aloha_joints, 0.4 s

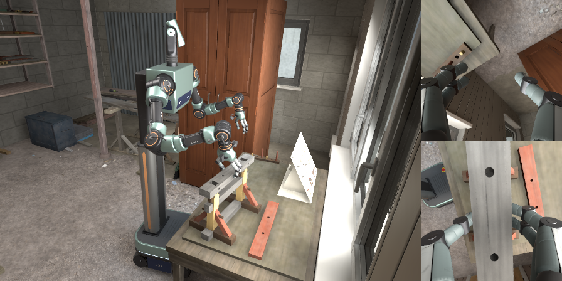R joints 19 48 94 66 -103 28, 497 -414 279, 11 29 -95, 94 -33 1, 49, tips 0 -33 145, 12 33 147, -12 34 146. L joints 3 25 119 20 -111 -38, 438 343 203, 16 10 -98, -67 74 -4, 72, tips 0 45 145, 12 -45 147, -12 -44 146. Torso joints 825. Base. Camera 682 -1504 915, -23 89 -40, 97 26 3
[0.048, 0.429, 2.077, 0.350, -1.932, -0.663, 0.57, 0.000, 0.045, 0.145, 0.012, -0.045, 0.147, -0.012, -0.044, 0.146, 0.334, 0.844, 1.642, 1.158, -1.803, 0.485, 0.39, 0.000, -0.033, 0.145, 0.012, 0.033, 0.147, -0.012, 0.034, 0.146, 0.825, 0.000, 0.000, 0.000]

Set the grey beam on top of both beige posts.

[0.050, 0.424, 2.078, 0.344, -1.937, -0.666, 0.58, 0.000, 0.045, 0.145, 0.012, -0.045, 0.147, -0.012, -0.044, 0.146, 0.325, 0.839, 1.634, 1.150, -1.795, 0.475, 0.27, 0.000, -0.002, 0.133, 0.012, 0.007, 0.140, -0.012, 0.007, 0.139, 0.825, 0.000, 0.000, 0.000]
